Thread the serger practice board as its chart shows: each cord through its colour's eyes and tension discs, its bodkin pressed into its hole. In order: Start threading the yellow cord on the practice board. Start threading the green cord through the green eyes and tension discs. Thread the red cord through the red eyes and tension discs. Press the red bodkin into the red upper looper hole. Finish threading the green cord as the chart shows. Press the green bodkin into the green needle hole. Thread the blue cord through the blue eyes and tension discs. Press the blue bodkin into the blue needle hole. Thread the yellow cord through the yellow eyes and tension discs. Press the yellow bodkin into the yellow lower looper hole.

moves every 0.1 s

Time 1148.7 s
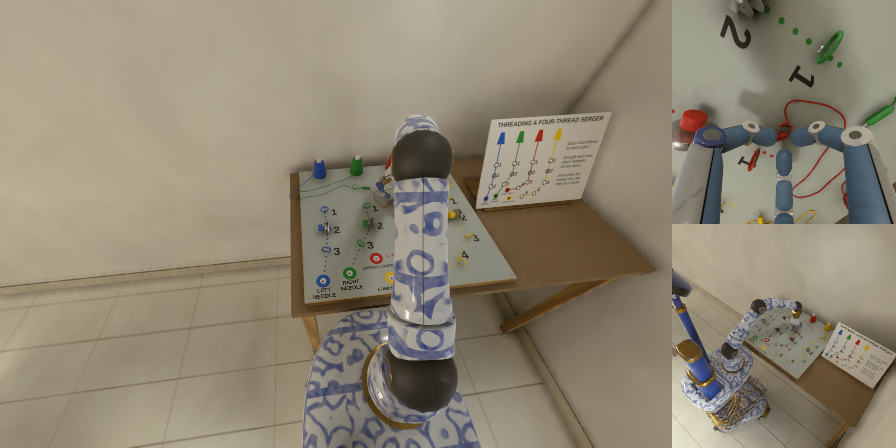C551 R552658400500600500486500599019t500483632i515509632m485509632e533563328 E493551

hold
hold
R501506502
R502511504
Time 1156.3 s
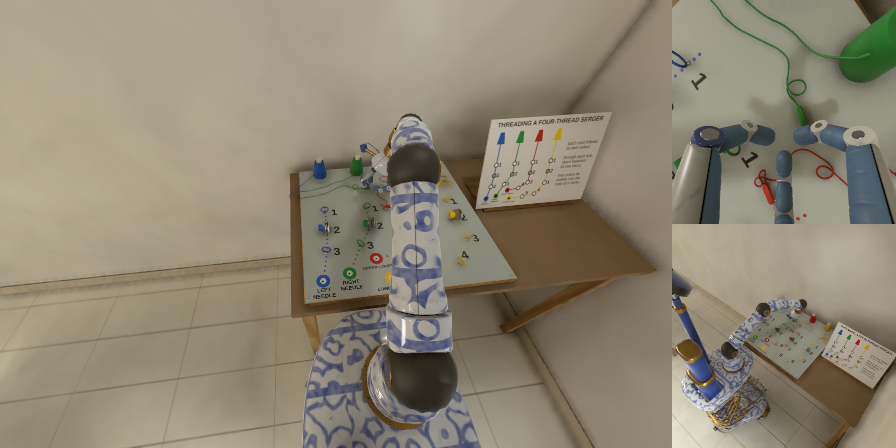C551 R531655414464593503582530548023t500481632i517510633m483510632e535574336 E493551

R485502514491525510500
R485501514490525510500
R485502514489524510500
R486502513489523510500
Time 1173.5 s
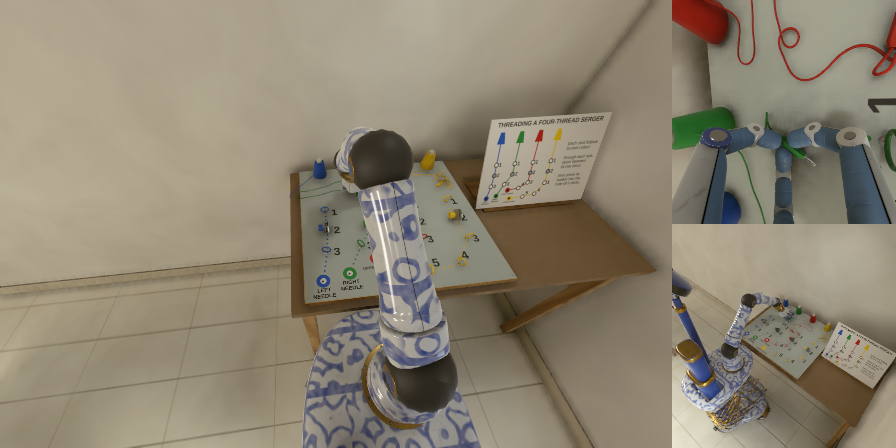C551 R524661415524586544461550423010t500488631i512506632m489506633e516560323 E493551

R504492497494490500500
R503493497493490500500
R503495497492490501500
R503495497493489501500
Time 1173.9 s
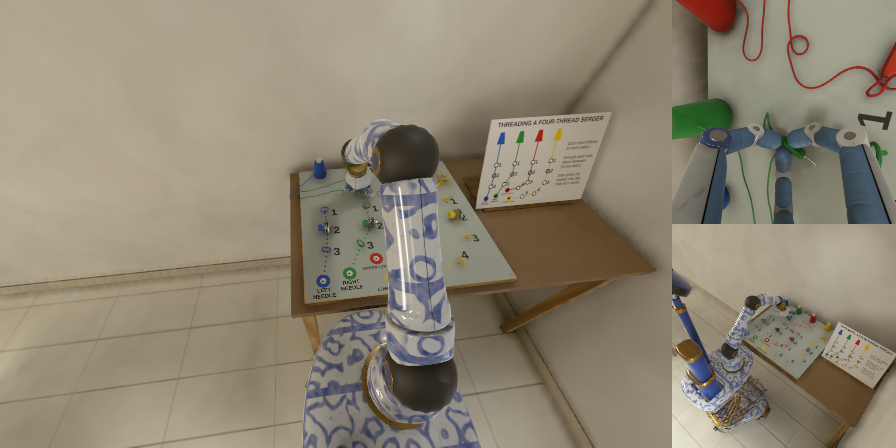C551 R525659414518591538473542413010t500488631i512506632m489506633e525558323 E493551

R502495497493489501500
R501496496493489502500
R502498496494489502500
R502497496494489502500
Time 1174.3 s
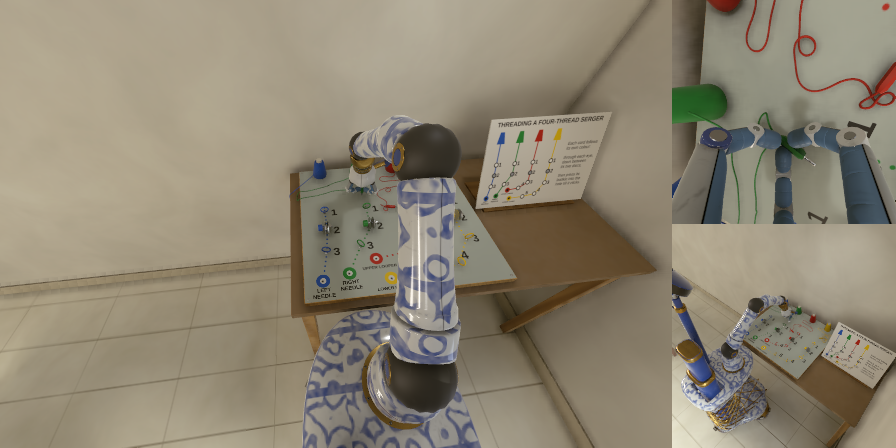C551 R525657412510594532488533406010t500488631i512506632m489506633e533558323 E493551

R501498495494489502500
R501499495494489502500
R502500495494489502500
R502502494495489503500
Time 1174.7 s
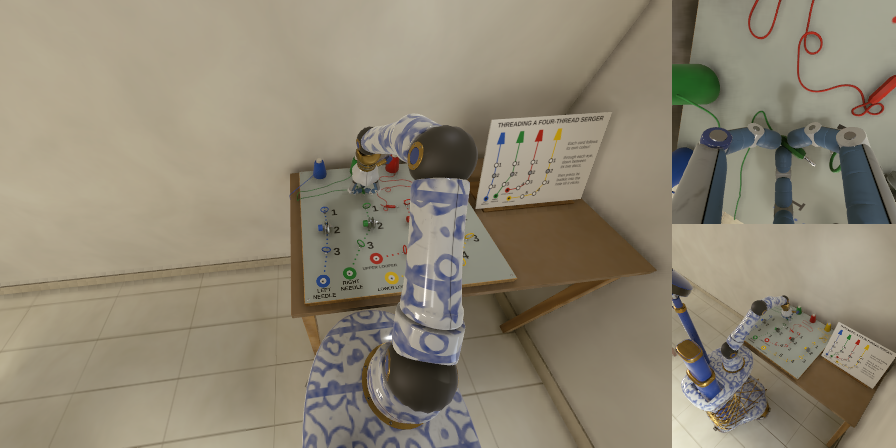C551 R526657410502597524503524403010t500488631i512506632m489506633e539559324 E493551

R503504493496490503500e519505502
R503505493497492502500e518505501
R503507493498495501500e513503501
R502507493e508501500
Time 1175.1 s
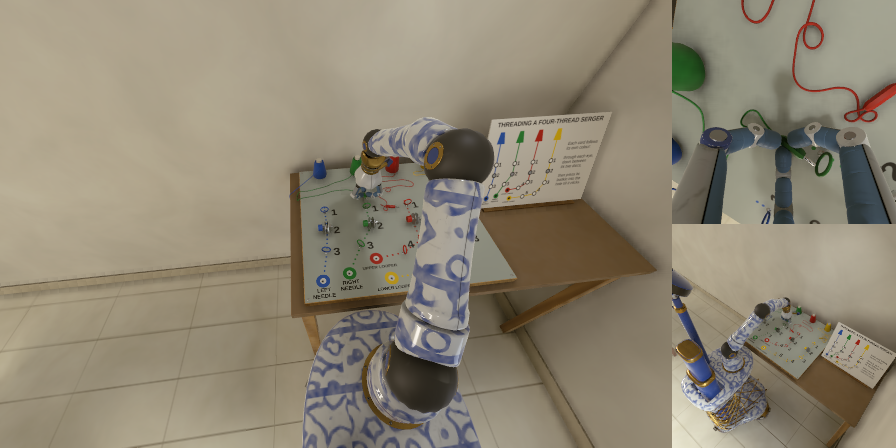C551 R527660406498598520513520403010t500488631i512506632m489506633e546560324 E493551

R501504496
hold
hold
hold
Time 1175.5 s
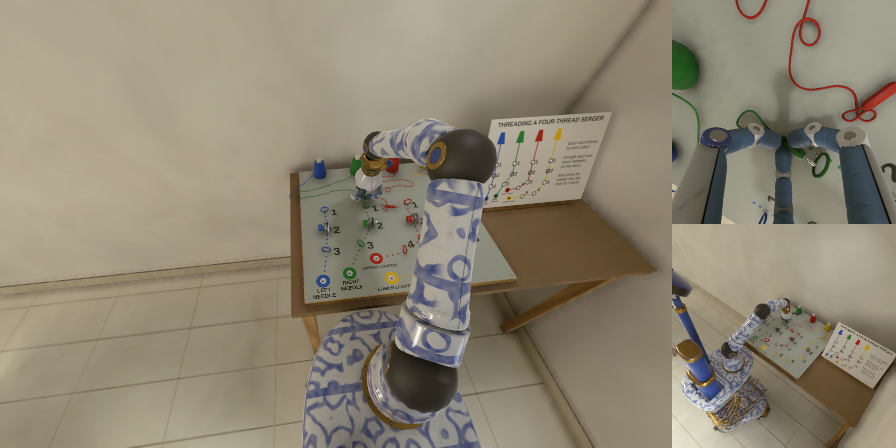C551 R527660406498598520513520403010t500488631i512506632m489506633e547560324 E493551

hold
hold
hold
hold
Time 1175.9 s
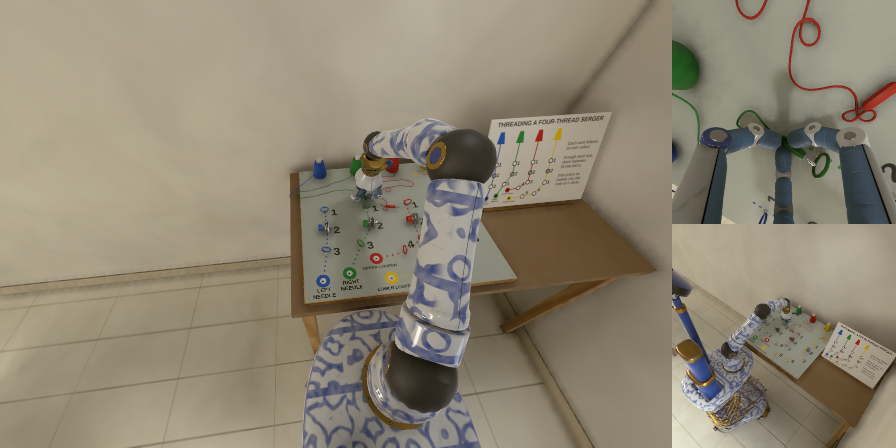C551 R527660406498598520513520403010t500488631i512506632m489506633e547560324 E493551

hold
hold
hold
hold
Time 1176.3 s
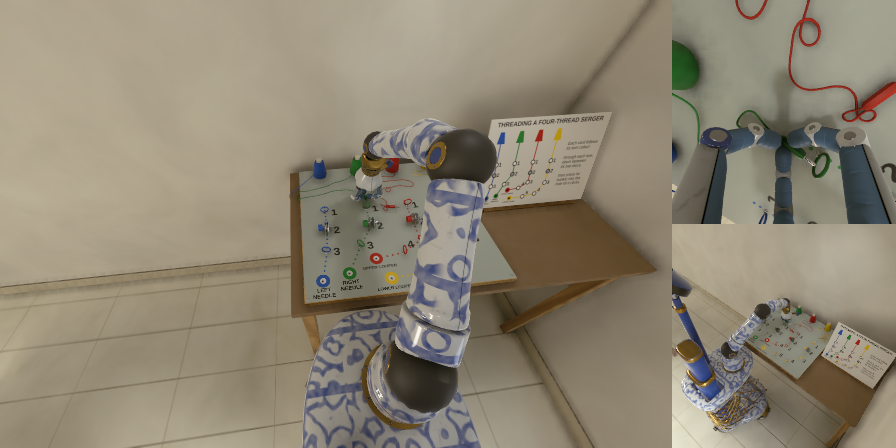C551 R527660406498598520513520403010t500488631i512506632m489506633e547560324 E493551

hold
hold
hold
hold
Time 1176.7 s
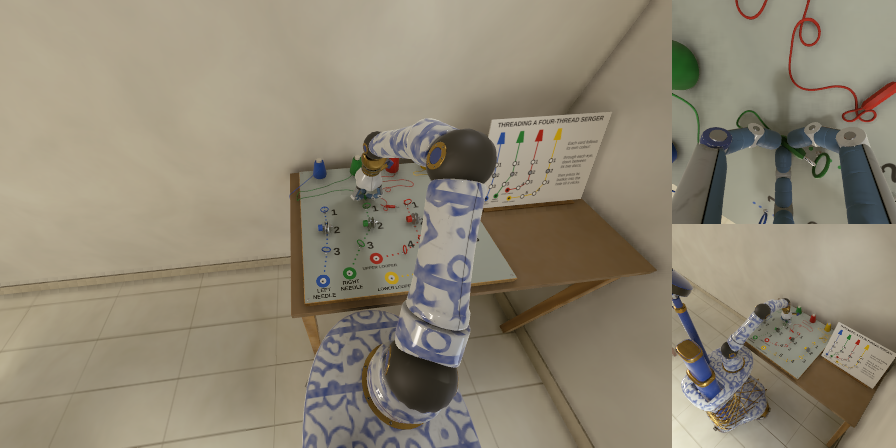C551 R527660406498598520513520403010t500488631i512506632m489506633e547560324 E493551

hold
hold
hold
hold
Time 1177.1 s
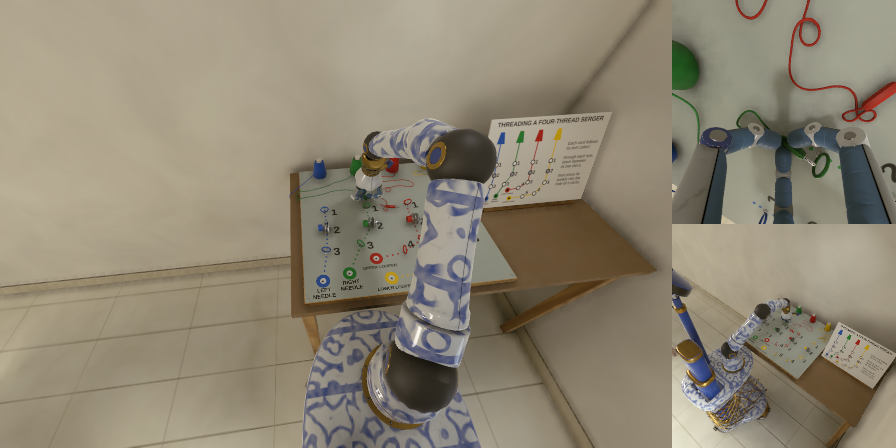C551 R527660406498598520513520403010t500488631i512506632m489506633e547560324 E493551

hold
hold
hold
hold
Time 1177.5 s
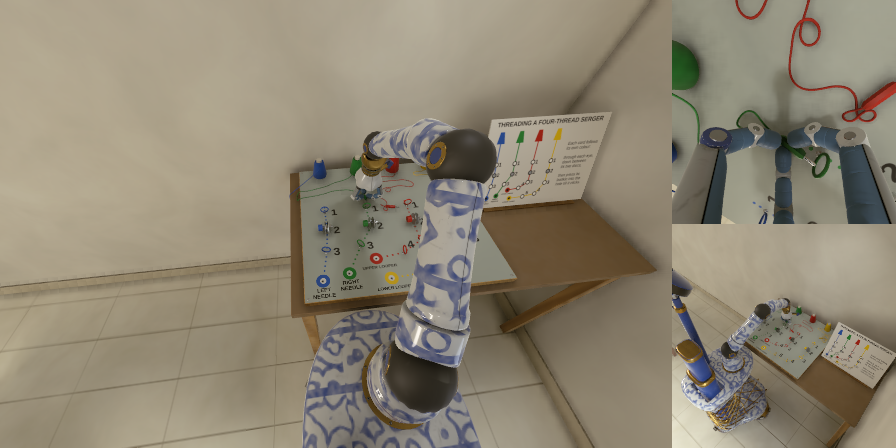C551 R527660406498598520513520403010t500488631i512506632m489506633e547560324 E493551

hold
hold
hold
R500502497
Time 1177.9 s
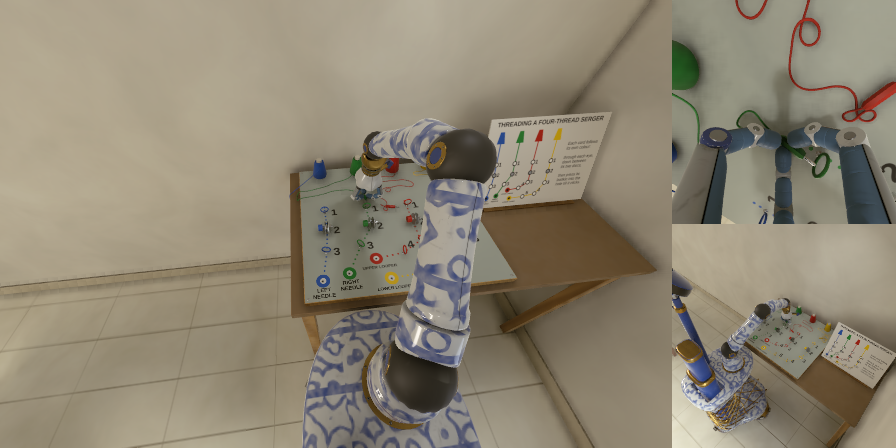C551 R527661406498598520513520403010t500488631i512506632m489506633e547560324 E493551

R500504494
R501504492500501500500e506498497
R501504490e508498496
R500502490501501501500
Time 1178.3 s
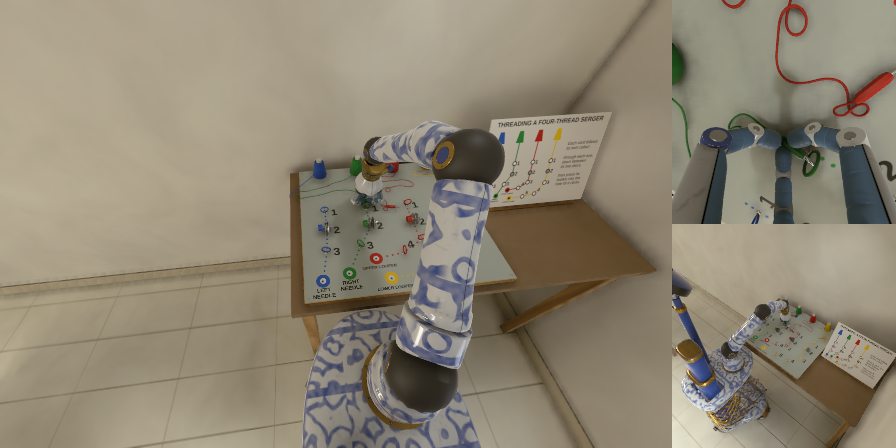C551 R527662402498598521511521403010t500488631i512506632m489506633e549559323 E493551

R500500491
R501499491501501500500
R501499492
R501499495
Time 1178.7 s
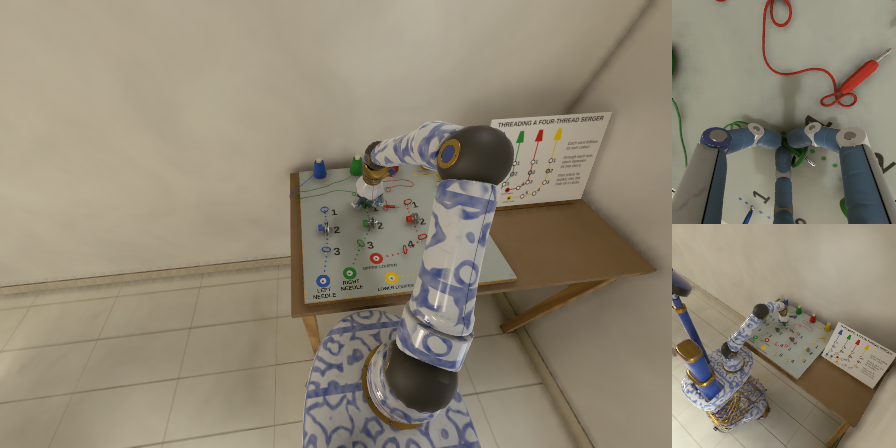C551 R527662398498597522510522403010t500488631i512506632m489506633e549557320 E493551

hold
hold
R500500501
hold
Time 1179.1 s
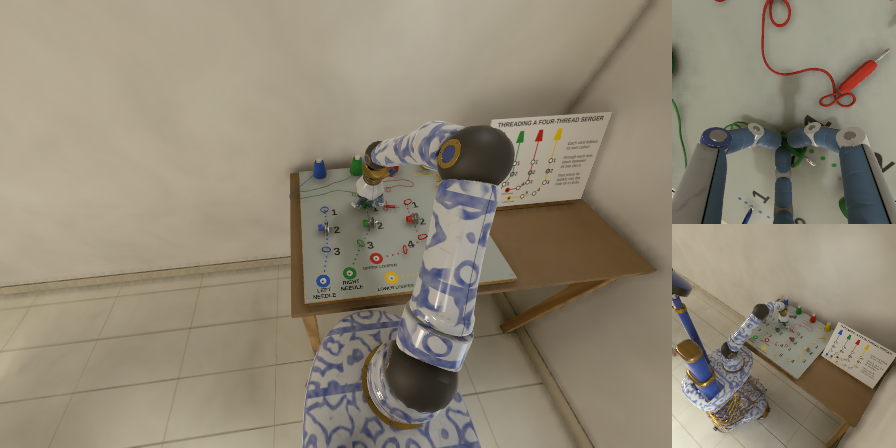C551 R527662398498598522510522403009t500488631i512506632m489506633e549556320 E493551

R500501501
R500502500
R500502500
R500502500
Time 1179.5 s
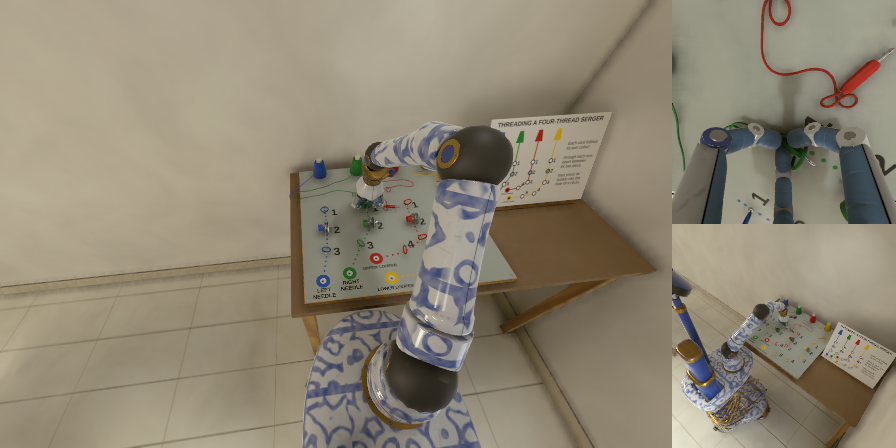C551 R527663399498598522510522403009t500488631i512506632m489506633e549557320 E493551

R500502500
hold
hold
hold
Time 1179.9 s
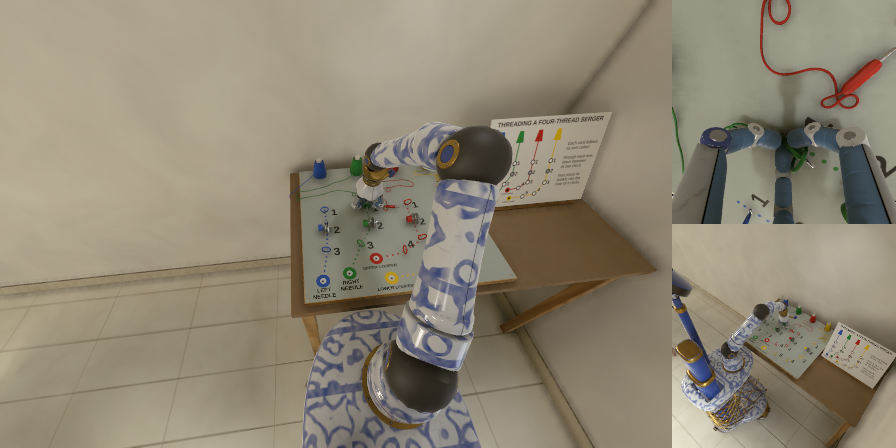C551 R527664399498598522510522403009t500488631i511506632m489505633e549557321 E493551

hold
hold
Ri498499499
hold
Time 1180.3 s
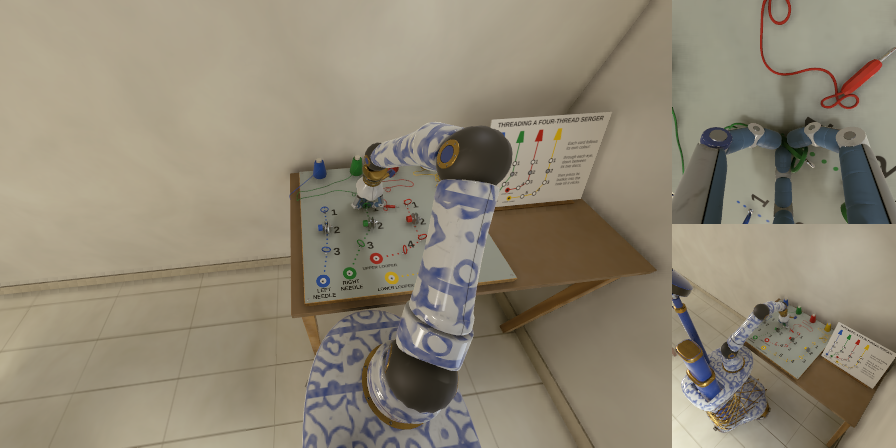C551 R527664399498598522510522403009t500488631i512506632m489505632e549557321 E493551

hold
hold
hold
hold
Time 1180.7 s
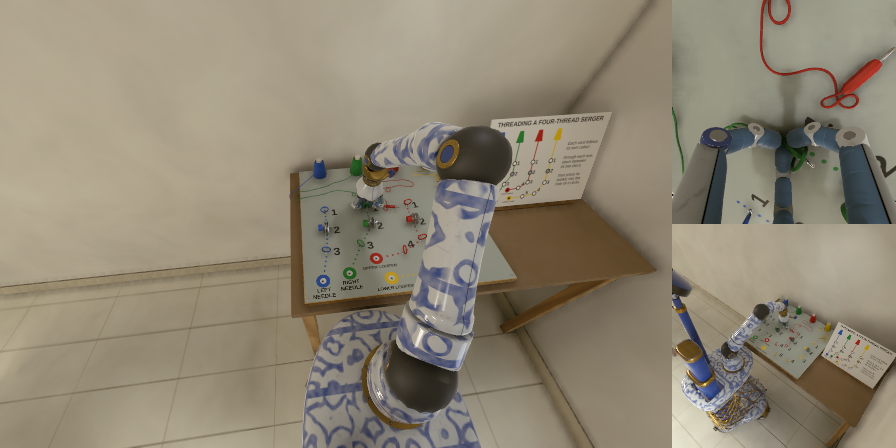C551 R527664399498598522510522403009t500488631i512506632m489505632e549557321 E493551

hold
hold
hold
hold
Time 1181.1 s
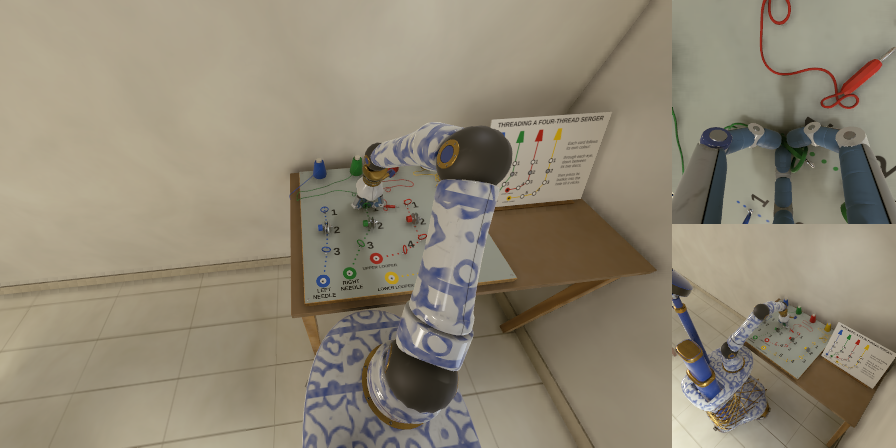C551 R527664399498598522510522403009t500488631i512506632m489505632e549557321 E493551

hold
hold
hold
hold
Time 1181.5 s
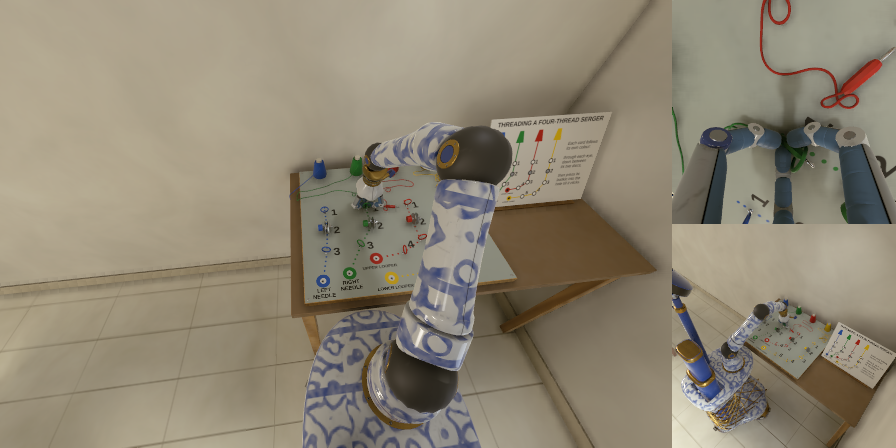C551 R527664399498598522510522403009t500488631i512506632m489505632e549557321 E493551

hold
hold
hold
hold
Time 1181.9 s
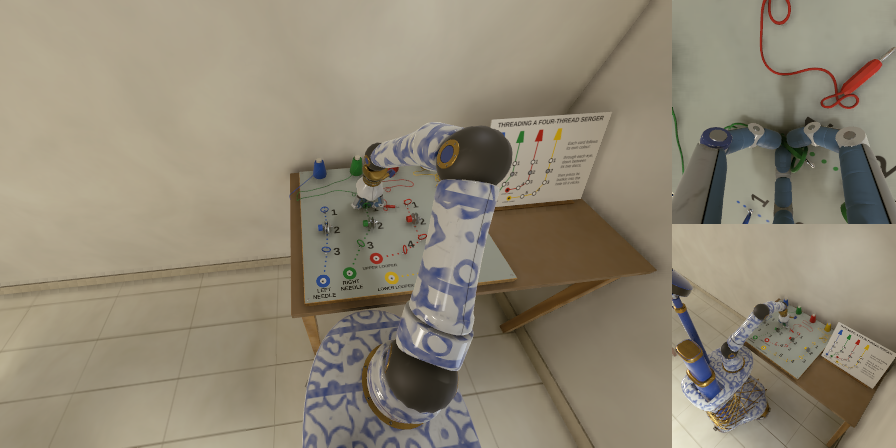C551 R527664399498598522510522403009t500488631i512506632m489505632e549557321 E493551

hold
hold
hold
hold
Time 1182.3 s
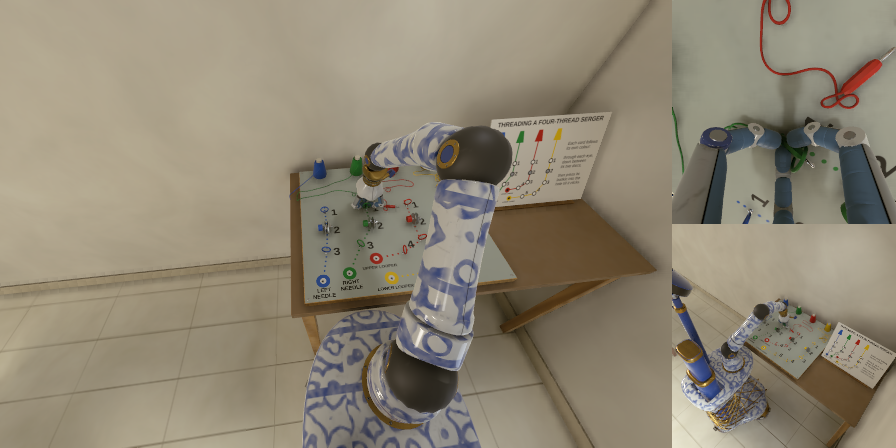C551 R527664399498598522510522403009t500488631i512506632m489505632e549557321 E493551

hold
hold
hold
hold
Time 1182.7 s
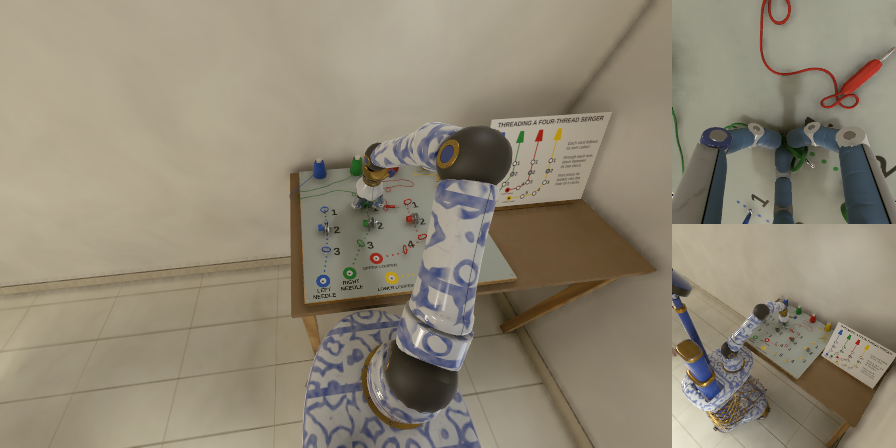C551 R527664399498598522510522403009t500488631i512506632m489505632e549557321 E493551

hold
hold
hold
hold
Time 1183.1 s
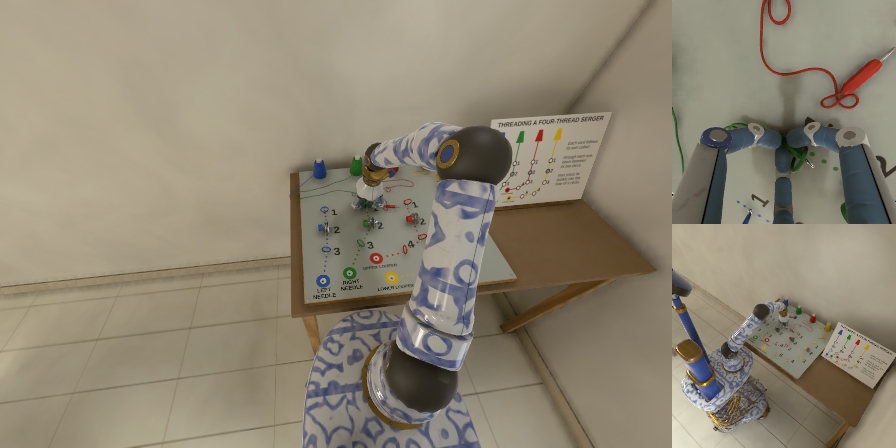C551 R527664399498598522510522403009t500488631i512506632m489505632e549557321 E493551

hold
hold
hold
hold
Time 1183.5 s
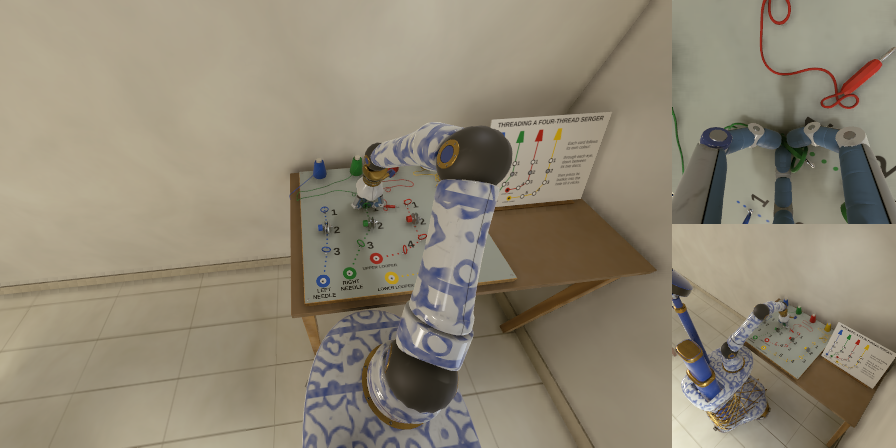C551 R527664399498598522510522403009t500488631i512506632m489505632e549557321 E493551

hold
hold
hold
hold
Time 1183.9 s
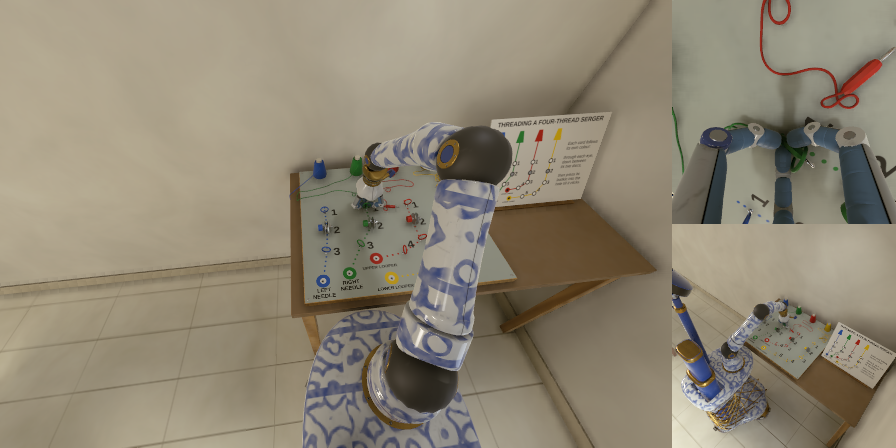C551 R527664399498598522510522403009t500488631i512506632m489505632e549557321 E493551

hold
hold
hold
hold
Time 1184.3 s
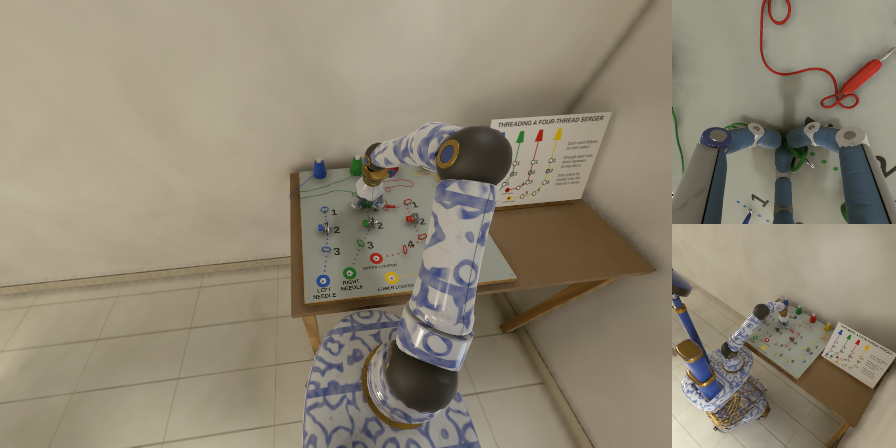C551 R527664399498598522510522403009t500488631i512506632m489505632e549557321 E493551

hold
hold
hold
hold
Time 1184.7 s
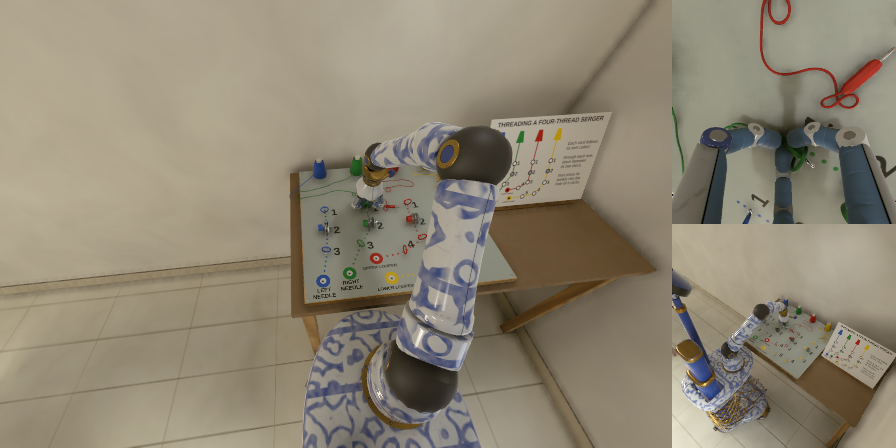C551 R527664399498598522510522403009t500488631i512506632m489505632e549557321 E493551

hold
Rt500499501i498500500m501500499
Rt500498501i500501500m499502500
Rt500496501i502502500m498503500
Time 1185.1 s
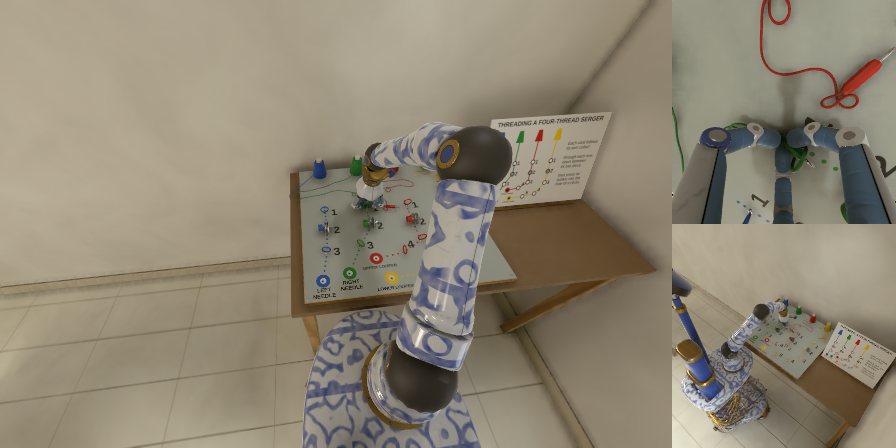C551 R527664399498598522510522403011t500487632i512506632m488506632e549557321 E493551

Rm498503500
Ri503503500m498502500
Ri502502501
hold
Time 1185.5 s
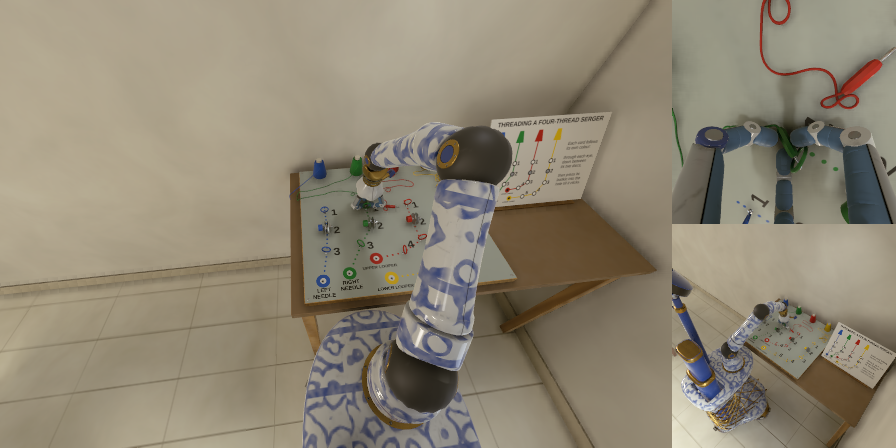C551 R527664399498598522510522403017t500484632i514508632m486508632e549557321 E493551

Ri500500501
hold
hold
hold
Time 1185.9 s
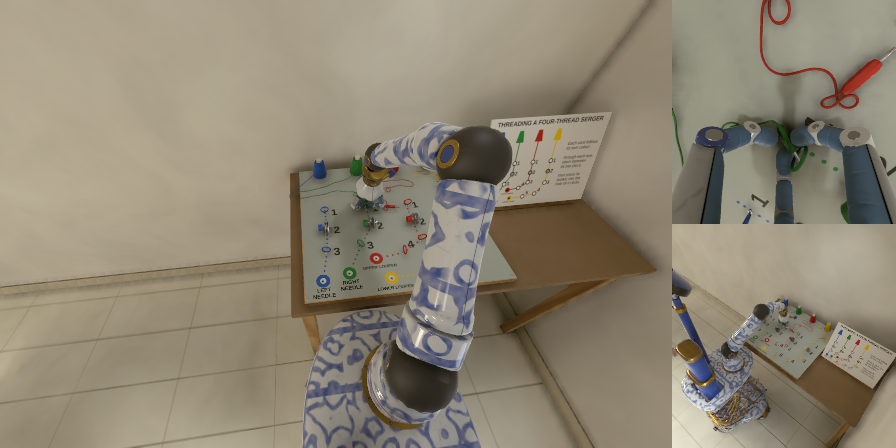C551 R527664399498598522510522403017t500484632i514508633m486508632e549557321 E493551

hold
hold
hold
hold
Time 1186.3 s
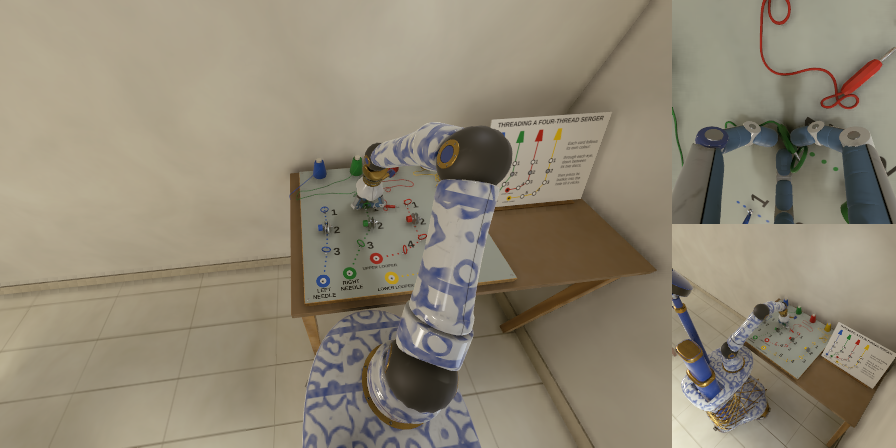C551 R527664399498598522510522403017t500484632i514508633m486508632e549557321 E493551

hold
hold
hold
hold
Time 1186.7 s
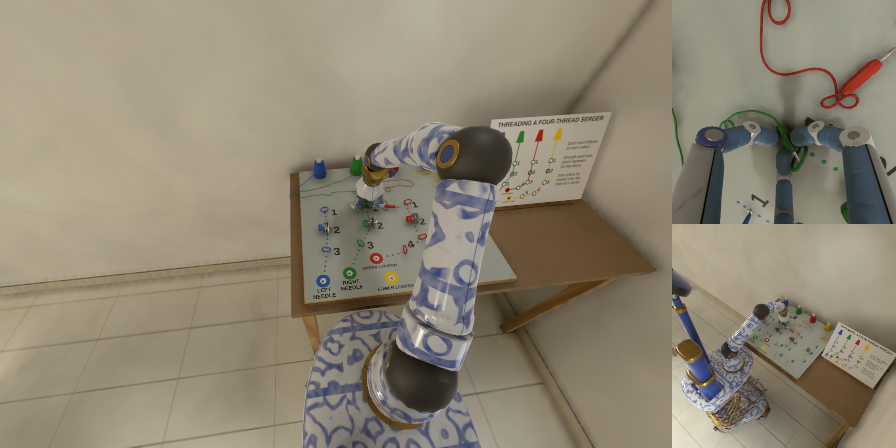C551 R527664399498598522510522403017t500484632i514508633m486508633e549557321 E493551

Ri500500499
R500500500t500498500i501501499m499501500
Rt500497500i502501499m498501500
Ri502501500
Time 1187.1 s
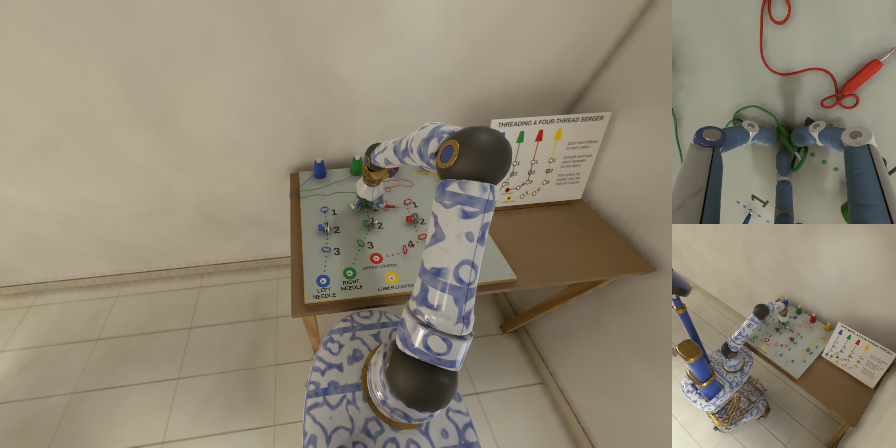C551 R527664399498598522510522403020t500482632i515509632m485509633e549557321 E493551

hold
hold
hold
hold
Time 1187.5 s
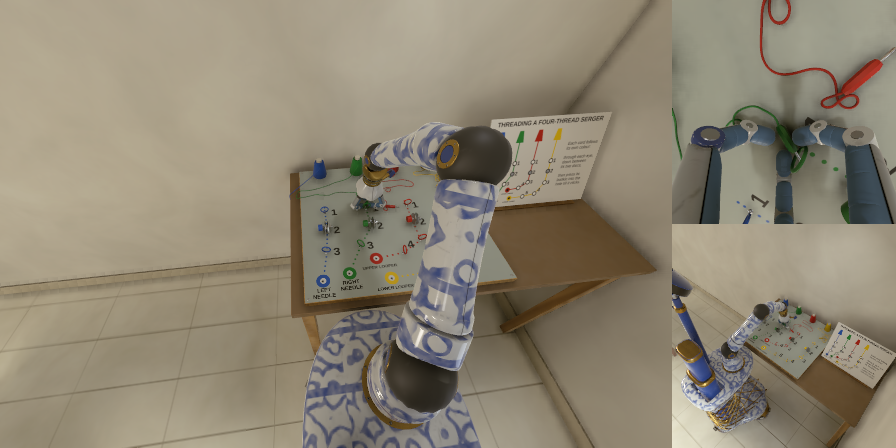C551 R527664399498598522510522403022t500481632i516509632m484509633e549557321 E493551

hold
hold
hold
R500497500
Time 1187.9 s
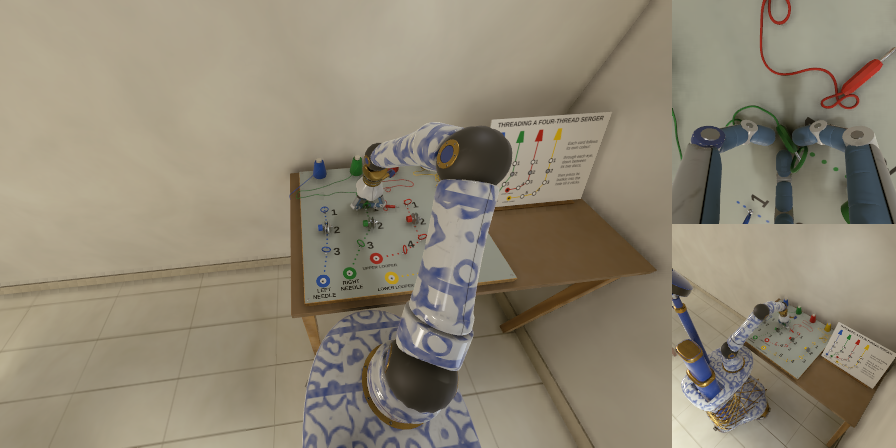C551 R527664399498598522510522403022t500481632i516509632m484509633e549557321 E493551

R500494501
R501492501
R501491502
R502492503500503500500
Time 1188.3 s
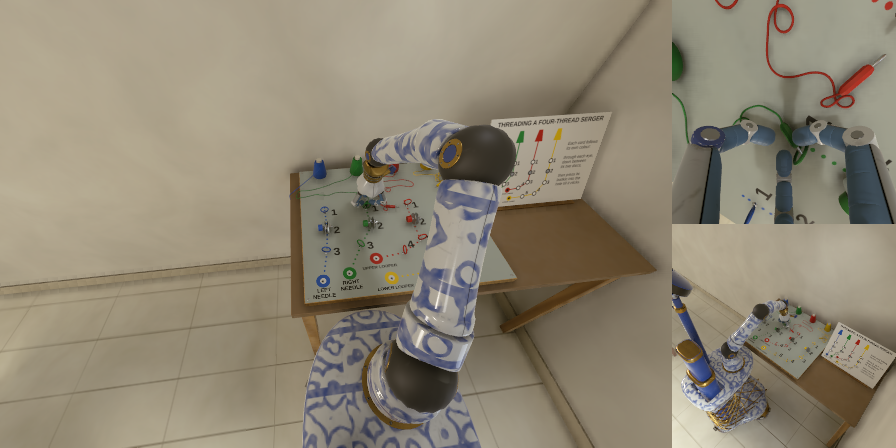C551 R528660399498598522510522403022t500481632i516509632m484509633e549556320 E493551

R502494503500506500500
R501496503501509500500
R501497503501511500500
R501498502501511500500
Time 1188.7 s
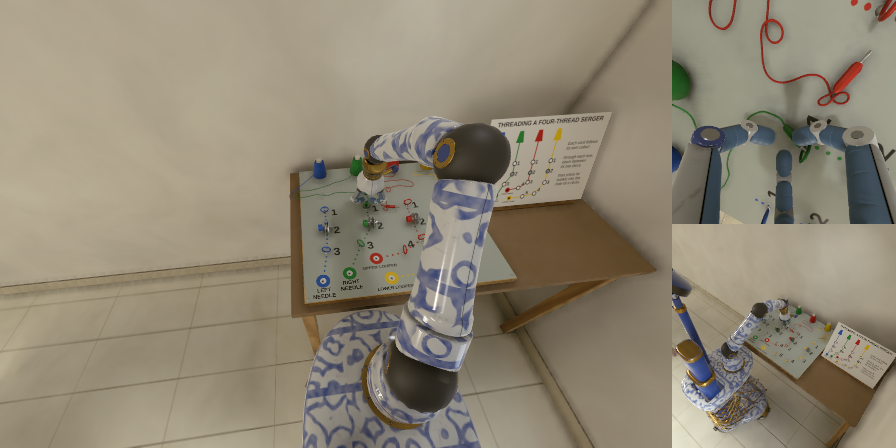C551 R528658401501597523496523403022t500481632i516509632m484509633e547555319 E493551

R501499502501511500500
R501499502501511500500
R501499502501511499500
R500499501501511499500
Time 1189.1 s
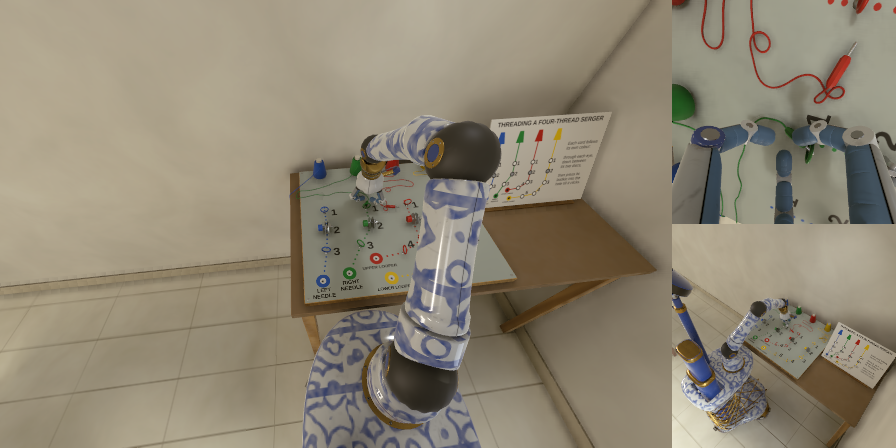C551 R529658402506597524480525405022t500481632i516509632m484509633e544555319 E493551

R500499501501510500500
R500500501501506500500
R500500500
hold
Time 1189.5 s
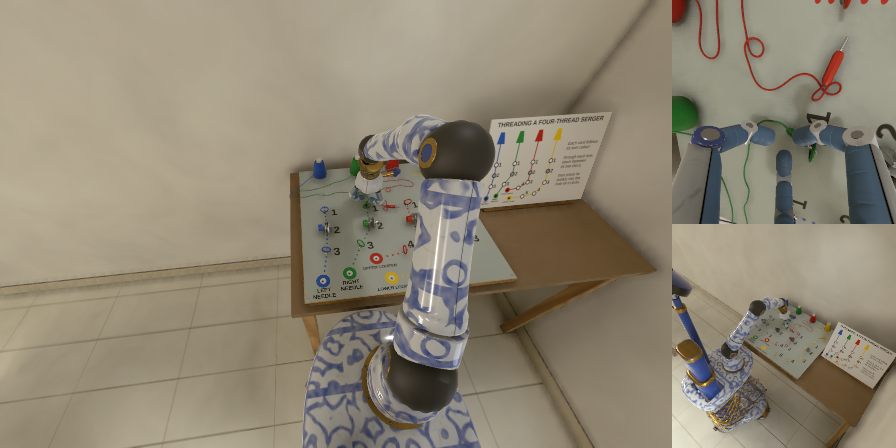C551 R529658402508597525473526407022t500481632i516509632m484509633e541554319 E493551

R500500500500500500500
R500500500
hold
hold
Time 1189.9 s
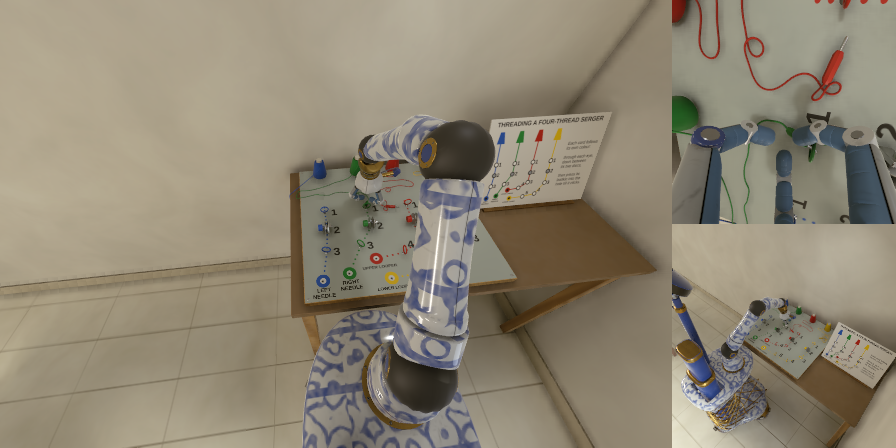C551 R529658402508597525472526407022t500481632i516509632m484509633e541554319 E493551

hold
hold
hold
hold
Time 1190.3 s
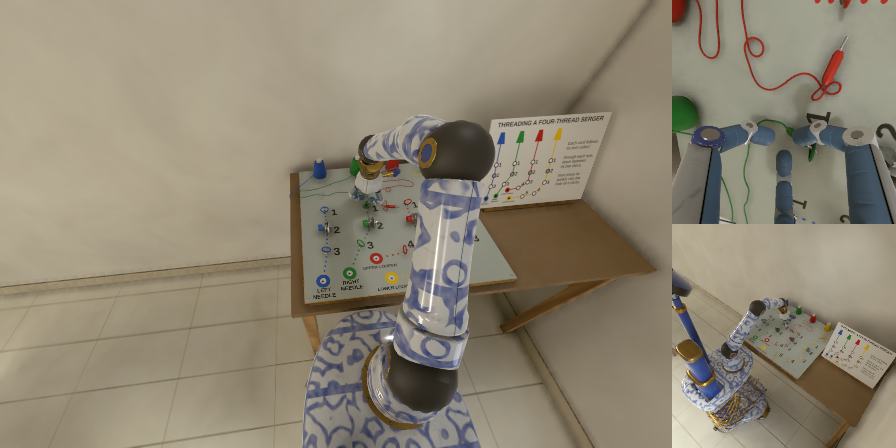C551 R529658402508597525472526407022t500481632i516509632m484509633e541554319 E493551

hold
hold
hold
hold
